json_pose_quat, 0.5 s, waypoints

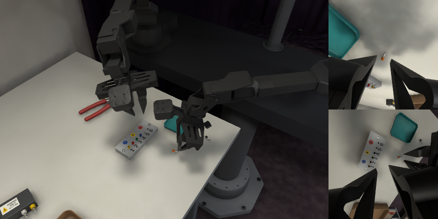R 501 -154 940, -7 21 -97, -64 74 21, 23. L 460 -45 834, 21 -25 -94, 79 61 2, 27. Camera 846 181 1433, -57 -41 -71, -58 82 -1
{"right": {"position": [0.501, -0.154, 0.940], "rotation": [0.003, -0.342, 0.933, 0.114], "gripper": 0.023}, "left": {"position": [0.460, -0.045, 0.834], "rotation": [0.153, 0.439, 0.883, -0.065], "gripper": 0.027}}

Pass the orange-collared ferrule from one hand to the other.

{"right": {"rotation": [0.003, -0.343, 0.933, 0.113]}, "left": {"position": [0.458, -0.044, 0.822], "rotation": [0.157, 0.447, 0.878, -0.068], "gripper": 0.017}}
